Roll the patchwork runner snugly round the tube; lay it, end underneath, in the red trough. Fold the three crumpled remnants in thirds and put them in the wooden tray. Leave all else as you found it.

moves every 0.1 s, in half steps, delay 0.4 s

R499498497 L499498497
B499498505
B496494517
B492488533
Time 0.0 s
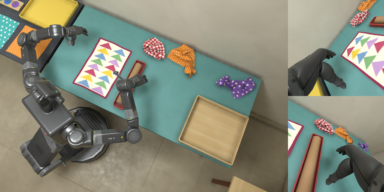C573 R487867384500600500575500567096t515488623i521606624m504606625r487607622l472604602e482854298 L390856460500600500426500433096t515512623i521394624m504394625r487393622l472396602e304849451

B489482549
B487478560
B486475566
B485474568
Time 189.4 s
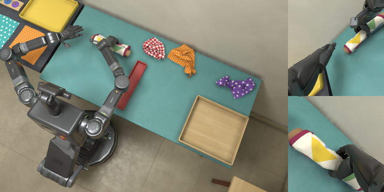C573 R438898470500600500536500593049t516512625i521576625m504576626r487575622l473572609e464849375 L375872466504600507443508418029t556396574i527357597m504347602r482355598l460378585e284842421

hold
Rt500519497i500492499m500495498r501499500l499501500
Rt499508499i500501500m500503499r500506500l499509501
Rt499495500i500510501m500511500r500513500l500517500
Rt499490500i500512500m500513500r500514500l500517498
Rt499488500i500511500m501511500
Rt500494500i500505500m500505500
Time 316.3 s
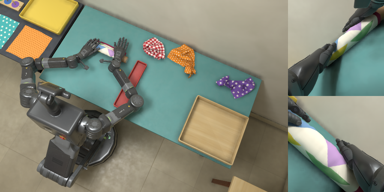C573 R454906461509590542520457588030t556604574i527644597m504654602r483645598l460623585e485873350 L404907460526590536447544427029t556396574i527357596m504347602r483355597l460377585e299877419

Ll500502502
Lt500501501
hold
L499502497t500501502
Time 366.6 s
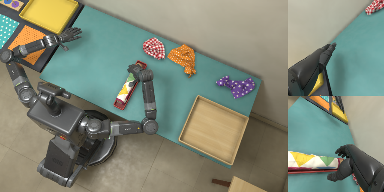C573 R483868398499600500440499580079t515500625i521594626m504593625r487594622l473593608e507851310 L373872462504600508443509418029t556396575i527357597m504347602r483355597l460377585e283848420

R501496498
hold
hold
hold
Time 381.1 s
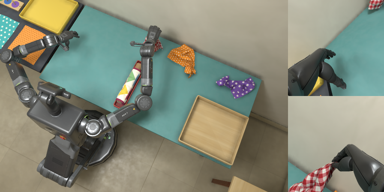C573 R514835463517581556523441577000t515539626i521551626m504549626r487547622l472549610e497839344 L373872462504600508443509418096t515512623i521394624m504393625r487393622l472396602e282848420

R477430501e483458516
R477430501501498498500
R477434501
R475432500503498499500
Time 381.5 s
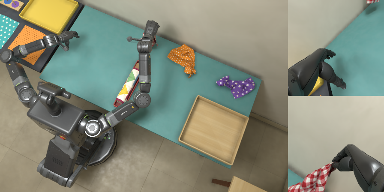C573 R510821464517580557522440577000t515539626i521551626m504549626r487547622l472549610e495833347 L373872462504600508443509418096t515512623i521394624m504393625r487393622l472396602e282848420

R470434500
R468438501
R462442502
R458446502
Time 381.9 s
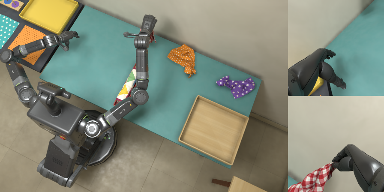C573 R505808464517580558521440577000t515539626i521551626m504549626r487547622l472549610e492824350 L373872462504600508443509418096t515512623i521394624m504393625r487393622l472396602e282848420

R453450500503500499500
R450456500
R445458500
R443462501
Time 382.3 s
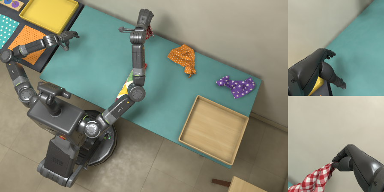C573 R499796465516579559520439576000t515539626i521551626m504549626r487547622l472549610e487818354 L373872462504600508443509418096t515512623i521394624m504393625r487393622l472396602e282848420

R438464501e472468514
R439466499e473468508
R438466496e473470508
R439472495e474478511
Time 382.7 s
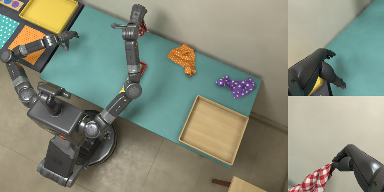C573 R489787466517579560520438576000t515539626i521551626m504549626r487547622l472549610e482812356 L373872462504600508443509418096t515512623i521394624m504393625r487393622l472396602e282848420

R437472491
R437474487
R438478480499498502500
R440480477
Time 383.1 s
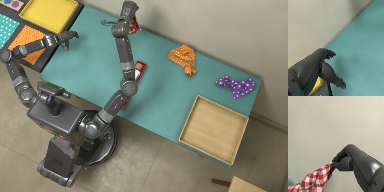C573 R477781466517578560520438576000t515539626i521551626m504549626r487547622l472549610e477806358 L373872462504600507443509418096t515512623i521394624m504393625r487393622l472396602e282848420

R439484474497500501500
R439488470
R439490465497500501500
R440490463
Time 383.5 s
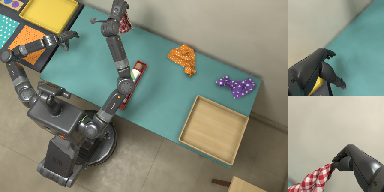C573 R465776464516579560520438576000t515539626i521551626m504549626r487547622l472549610e473803359 L373872462505600508443509418096t515512623i521394624m504393625r487393622l472396602e282848420

R441492462
R441492462497500501500
R446494464
R452494467e488482496
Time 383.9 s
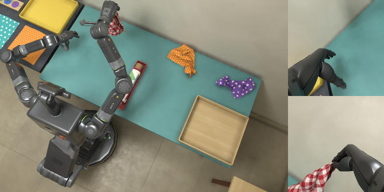C573 R452774459516580558520439577000t515539626i521551626m504549626r487547622l472549610e471800359 L373872462505600508443509418096t515512623i521394624m504393625r487393622l472396602e282848420

R466496475
R476494481
hold
R497498494
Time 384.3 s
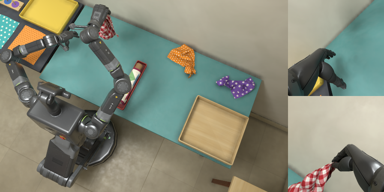C573 R441773452516580557521440578000t515539626i521551626m504549626r487547622l472549610e469798359 L373872462505600508443509418096t515512623i521394624m504393625r487393622l472396602e283848420

hold
hold
hold
hold
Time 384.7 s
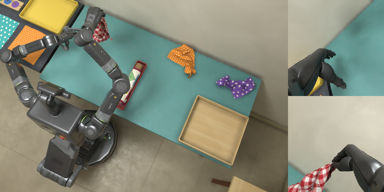C573 R435772449516580557521441578000t515539626i521551626m504549626r487547622l472549610e468796358 L373872462505600508443509418096t515512623i521394624m504393625r487393622l472396602e283848420

hold
hold
hold
R503498495
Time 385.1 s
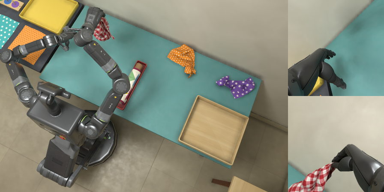C573 R435772449516581557521441578000t515539626i521551626m504549626r487547622l472549610e468796358 L373872462505600508443509418096t515512623i521394624m504393625r487393622l472396602e283848420

hold
hold
hold
hold
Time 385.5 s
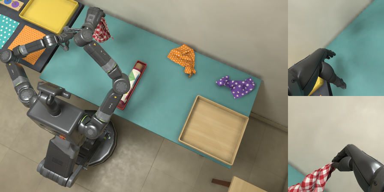C573 R435772449516581557521441578000t515539626i521551626m504549626r487547622l472549610e468796358 L373872462505600508443509418096t515512623i521394624m504393625r487393622l472396602e283848420

hold
hold
hold
hold
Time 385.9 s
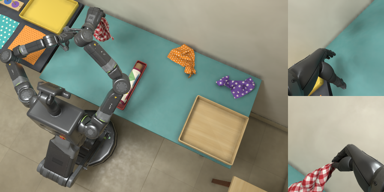C573 R435772449516581557521441578000t515539626i521551626m504549626r487547622l472549610e468796358 L373872462505600508443509418096t515512623i521394624m504393625r487393622l472396602e283848420

hold
hold
hold
L504492497497498494500t500499500i500501500m500502500r500501500l500501500
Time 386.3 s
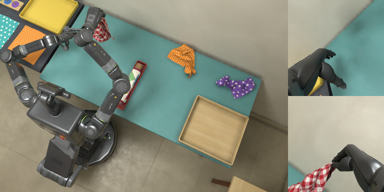C573 R435772449516581557521441578000t515539626i521551626m504549626r487547622l472549610e468796358 L373872462505600508443509418096t515512623i521394624m504393625r487393622l472396602e283848420

L505486496494496486500t500498501i500503501m500504500r500503500l500502501
L506480497490496476500t500495502i500504502r500503500
L509474496487494470500i500504501m500503500
L511472497484494466500t500495502r500503500l500502501
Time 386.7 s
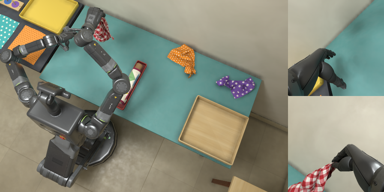C573 R435772449516581557521441578000t515539626i521551626m504549626r487547622l472549610e468796358 L373872462505600507443509418096t515512623i521394624m504393625r487393622l472396602e283848420

L513472498484492466500t500492502i500503501m500502501r500505500l500504502
L514474496484492466500t500498500i500498499m500504501r500504500l500501501
L512472495484492466500t500499499m500505500r500505500l500502501
L512472495484494466500r500503500l500500501
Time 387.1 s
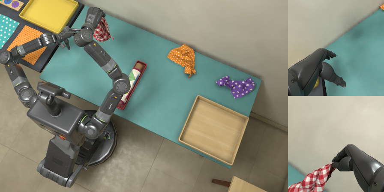C573 R435772449516581557521441578000t515539626i521551626m504549626r487547622l472549610e468796358 L375868461521598500448512415093t515507625i521401626m504397625r487397622l472398603e280849419

L512474495484494466500t499499499i501499498m500504500r500504500l500503502
L512476495484492466500i501497499m500501500r500502500l500504502
L512476495484492466500t500494501i500497499m500502500r500502500
L512474495485494465500t500495500i500500499m500504500r500503500e484502487
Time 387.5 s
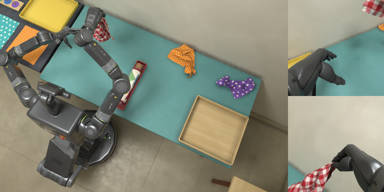C573 R435772449516581557521441578000t515539626i521551626m504549626r487547622l472549610e468796358 L378863461543590491455513412084t516503625i520405627m504402625r487403622l472401605e277850416

L512476495485494465500i500506499m500505500r500505500l501504501
R502496496 L512476495484492466500t500497499i500509499m500505500l501504502
L514476494484492466500t500498500i500499500m500501500r500503500l500503501
L514474494484492466500t500491500i500501501m500504500r500503500l500503501
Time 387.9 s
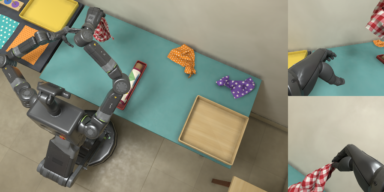C573 R435772449516581557521441578000t515539626i521551626m504549626r487547622l472549610e468796358 L381858460563576485463513408081t515500625i521401626m504405625r488406622l472404607e274852414

L514476491484494466500t500495500i500505500m499505500r500504500l500505501
L514476491484494466500i500508500r500504500
L515476492484494466500t500498500i500498500m500501500
L514478494484492466500t500492500i500499500m500502500r500503500l500502500
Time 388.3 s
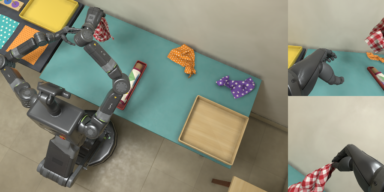C573 R435772449516581557521441578000t515539626i521551626m504549626r487547622l472549610e468796358 L384853459580557481470511405072t515495624i521406626m505410625r488410622l472409608e271853411

L514478494484492466500t500496500i500504499m500505500r500504500l500504500
L514478494486494467500i500509499r500504500
L513482493487496473500t500499500i500499500m500501500r500502500l500501500
L510486494491496479500t500493500i500500501m500502500r500502500l500501500
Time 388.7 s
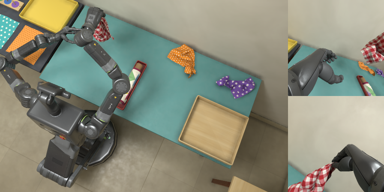C573 R435772449516581557521441578000t515539626i521551626m504549626r487547622l472549610e468796358 L387848458591535480476506403062t515490624i521410626m504414625r488415622l473413609e270855410

L507490495494496486500t500501500i500501500m500501500
L505492496498498492500t500498500i500506500m500502500
Lt500503500i500500499
Li500503500m500501500
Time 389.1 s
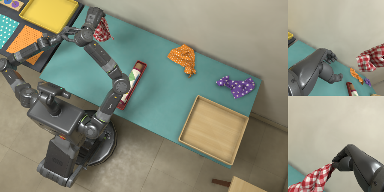C573 R435772449516581557521441578000t515539626i521551626m504549626r487547622l472549610e468796358 L390843458597514482481501402054t515485624i521414625m504418625r488419622l473417609e271859409

hold
Li500503500
hold
L502498496
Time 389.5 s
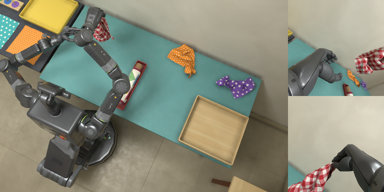C573 R435772449516581557521441578000t515539626i521551626m504549626r487547622l472549610e468796358 L390842458598508483483500402050t515484624i521417625m504420625r488420622l473418609e272862409

L505498496
hold
hold
hold
R501498494500494500500 L499496497
